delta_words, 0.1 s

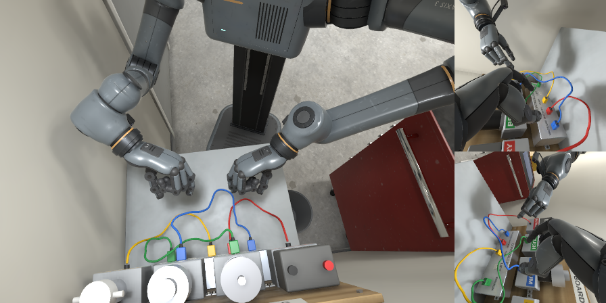R -124 551 118, 10 75 -65, 99 -15 -3, 31, tips 16 13 123, 26 79 125, 6 44 75, -13 40 66. L 46 601 136, -7 82 -57, 99 15 8, 30, tips 17 -14 123, 26 -79 125, 6 -44 75, -13 -40 67. Base. Camera 792, -1 93 37, 100 1 0

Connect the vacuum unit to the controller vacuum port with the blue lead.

R left 2 up 3 away 10 tipaway 0 open 1t500500500i500500500m500500500r500500500 L left 1 up 10 away 7 cw 1 open 1t500501500i500500500m500500500r500500500 B500500500
